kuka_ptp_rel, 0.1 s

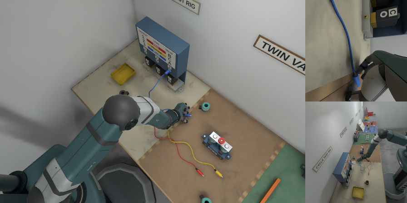R joints 3 59 103 -33 -51, 670 -46 850, 36 -49 -80, 81 58 1, 15, tips 16 26 106, 17 68 107, 6 43 74. Torso joints 727. Camera 322 -241 1803, 26 37 -89, 72 -69 -8

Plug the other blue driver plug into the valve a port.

GRIP(8.4)
SET_index({index_x 0.1, index_y -2.3, index_z -0.5})
